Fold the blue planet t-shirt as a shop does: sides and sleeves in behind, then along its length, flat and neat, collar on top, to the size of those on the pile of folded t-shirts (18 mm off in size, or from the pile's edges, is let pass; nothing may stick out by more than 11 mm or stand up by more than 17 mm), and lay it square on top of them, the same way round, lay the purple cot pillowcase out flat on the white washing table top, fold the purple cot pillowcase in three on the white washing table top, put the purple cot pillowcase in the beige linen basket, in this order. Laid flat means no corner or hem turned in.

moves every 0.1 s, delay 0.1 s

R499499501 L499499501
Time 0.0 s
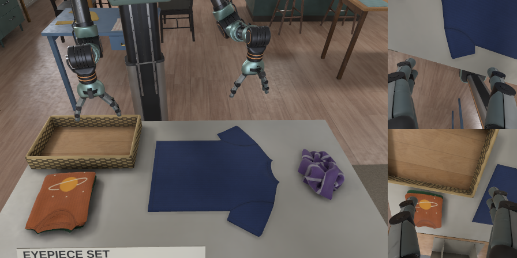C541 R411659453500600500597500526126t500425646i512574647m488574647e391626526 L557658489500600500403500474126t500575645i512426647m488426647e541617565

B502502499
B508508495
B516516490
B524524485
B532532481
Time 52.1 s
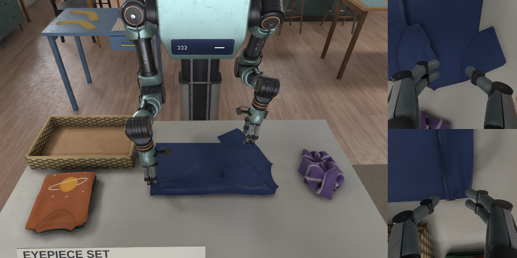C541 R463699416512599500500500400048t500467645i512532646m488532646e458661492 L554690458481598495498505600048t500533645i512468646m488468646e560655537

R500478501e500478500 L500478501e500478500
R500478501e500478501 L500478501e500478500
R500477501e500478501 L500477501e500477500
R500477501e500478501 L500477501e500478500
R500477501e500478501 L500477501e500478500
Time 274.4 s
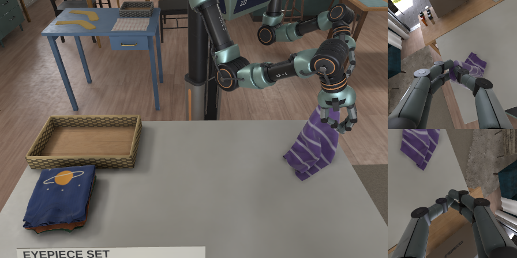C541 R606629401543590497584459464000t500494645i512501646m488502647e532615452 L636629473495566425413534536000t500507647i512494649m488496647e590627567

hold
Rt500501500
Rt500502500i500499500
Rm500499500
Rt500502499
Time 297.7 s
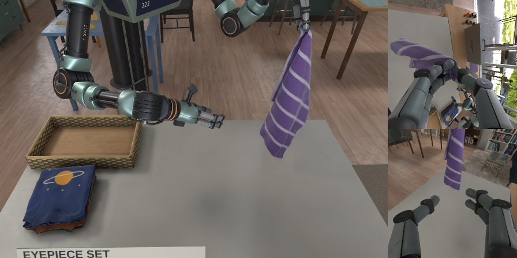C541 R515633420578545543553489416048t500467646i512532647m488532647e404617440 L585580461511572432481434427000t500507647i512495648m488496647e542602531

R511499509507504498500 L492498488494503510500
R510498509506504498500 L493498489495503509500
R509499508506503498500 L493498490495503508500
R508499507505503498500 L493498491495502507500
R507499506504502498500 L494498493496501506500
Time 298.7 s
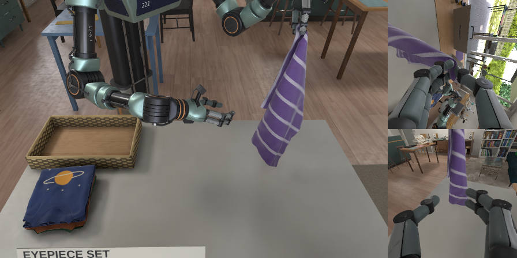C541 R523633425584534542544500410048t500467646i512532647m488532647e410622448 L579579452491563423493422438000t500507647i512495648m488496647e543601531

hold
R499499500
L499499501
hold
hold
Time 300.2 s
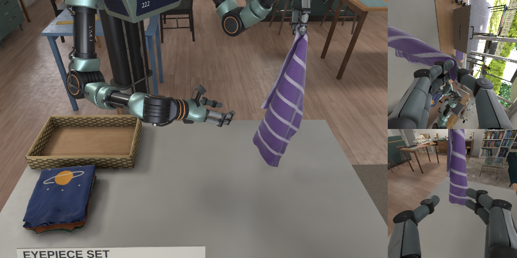C541 R523633425584534542545500411048t500467646i512532647m488532647e410621448 L579579452491563423493422438000t500507647i512495648m488496647e543601531

hold
hold
hold
hold
hold
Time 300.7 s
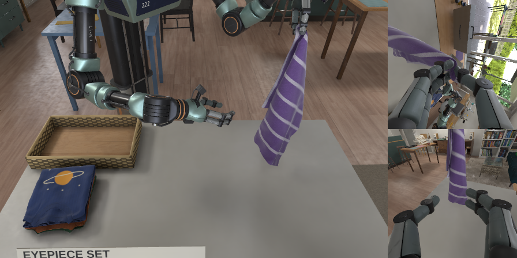C541 R523633425584534542545500411048t500467646i512532647m488532647e410621448 L579579452491563423493422438000t500507647i512495648m488496647e543601531

hold
hold
hold
hold
hold
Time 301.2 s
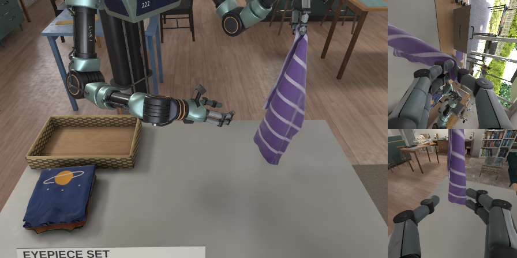C541 R523633425584534542545500411048t500467646i512532647m488532647e410621448 L579579452491563423493422438000t500507647i512495648m488496647e543601531

hold
hold
hold
hold
hold
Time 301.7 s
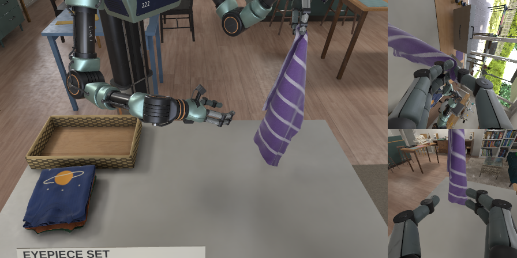C541 R523633425584534542545500411048t500467646i512532647m488532647e410621448 L579579452491563423493422438000t500507647i512495648m488496647e543601531

hold
hold
hold
hold
hold
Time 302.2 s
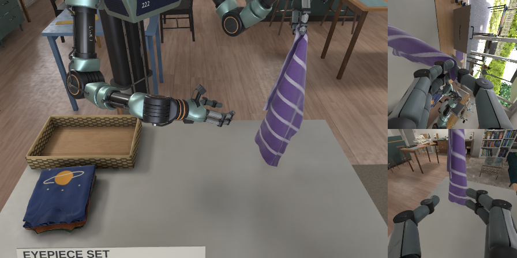C541 R523633425584534542545500411048t500467646i512532647m488532647e410621448 L579579452491563423493422438000t500507647i512495648m488496647e543601531

hold
hold
hold
hold
hold
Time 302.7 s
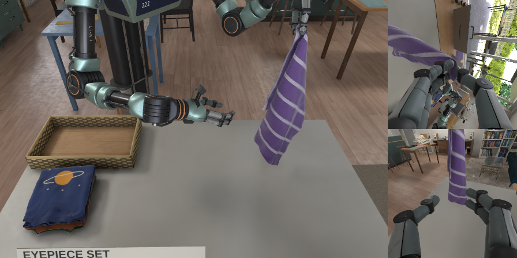C541 R523633425584534542545500411048t500467646i512532647m488532647e410621448 L579579452491563423493422438000t500507647i512495648m488496647e543601531

hold
hold
hold
hold
hold
R504501504501500499500t500507500i500492500m500493500
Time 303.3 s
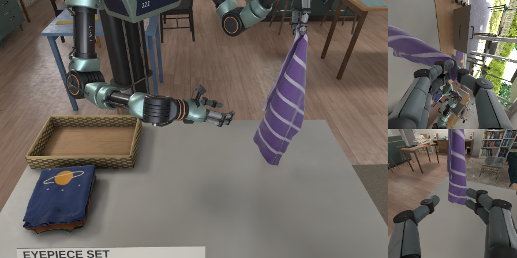C541 R523633425584534542545500411048t500467646i512532647m488532647e410621448 L579579452491563423493422438000t500507647i512495648m488496647e543601531

R509503507501501497500t500504500i500498500m500498500
R513504509502501496500t500505499i500496499m500496499
R514505510502501495500t500504500i500496500m500497500
R517506512502501494500t500505500i500494500m500495500
R518507513503502493500t500505500i500495500
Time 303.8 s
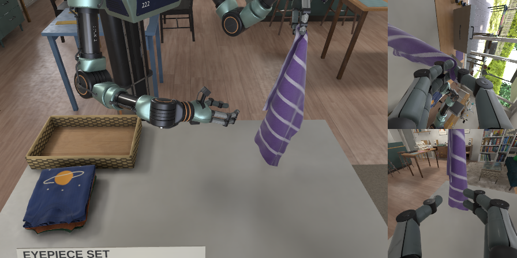C541 R529635428587528542544500410036t500474645i512526647m488527646e415624452 L580579452491563423493422438000t500507647i512495648m488496647e543601531

R519507513503502493500t500504500i500494500m500495500
R520507513503502493500t500502500i500498500m500499500
R521507513503501493500t500505499i500495499m500496499
R520507514503501494500t500501500i500499500m500497500
R520507514503501494500t500504499i500497499m500497499
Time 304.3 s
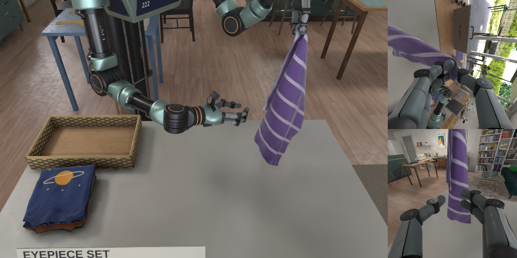C541 R540639435590514541541500409024t500480645i512520646m488522646e424626461 L579579452491563423493422438000t500507647i512495648m488496647e543601531

R519507513503502494500t500499500i500501500m500499500
R517506511503502494500
R515506511502501494500
R513505509502501495500
R511504508502501496500
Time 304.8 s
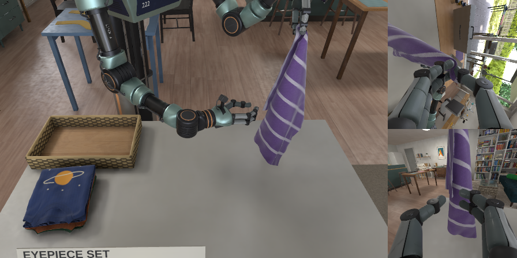C541 R548642440592504539539500408023t500480645i512520646m488520646e433626466 L580579452491563423493422438000t500507647i512495648m488496647e543601531

R506502505
hold
hold
hold
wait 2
R499499500
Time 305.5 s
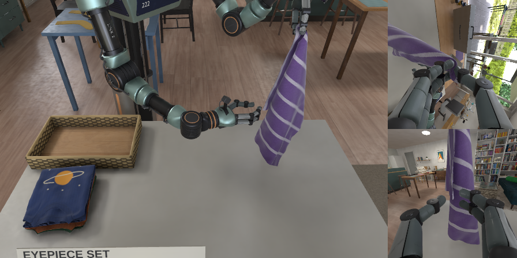C541 R552644442592500538538500408024t500479645i512520646m488520646e436626467 L580579452491563423493422438000t500507647i512495648m488496647e543601531

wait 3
R501499502
R504499503
R507499505
R509499505
R510499506
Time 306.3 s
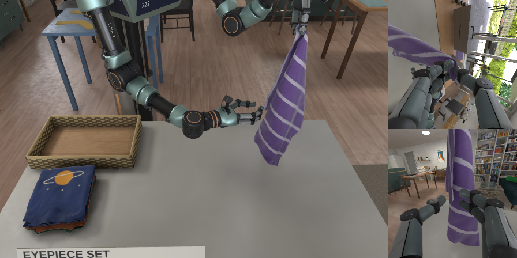C541 R554644443592500538538500408024t500479645i512520646m488520646e437625468 L580579452491563423493422438000t500507647i512495648m488496647e543601531

R510499506
R510500506
R510499506
R510499506
R509499506
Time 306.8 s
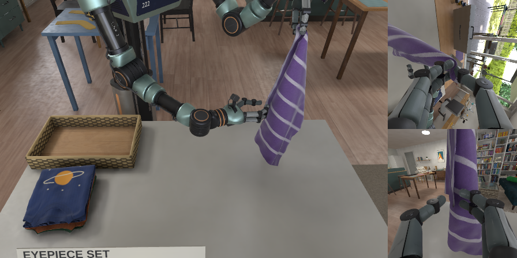C541 R560644446592500538538500408024t500479645i512520646m488520646e442624469 L580579452491563423493422438000t500507647i512495648m488496647e543601531

R507499504
R506499504
hold
hold
hold
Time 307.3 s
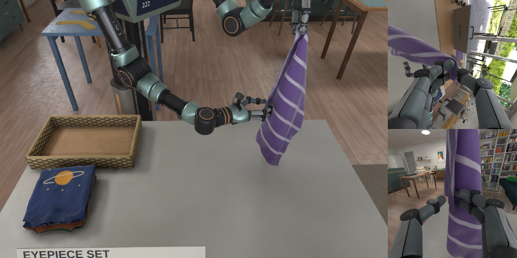C541 R563644447592500538538500408024t500479645i512520646m488520646e446623469 L580579452491563423493422438000t500507647i512495648m488496647e543601531

hold
hold
hold
hold
hold
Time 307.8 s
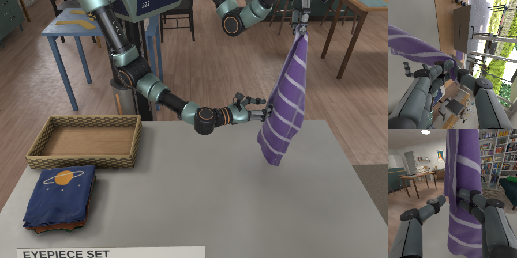C541 R563644447592500538538500408024t500479645i512520646m488520646e446623469 L580579452491563423493422438000t500507647i512495648m488496647e543601531

hold
hold
hold
hold
hold
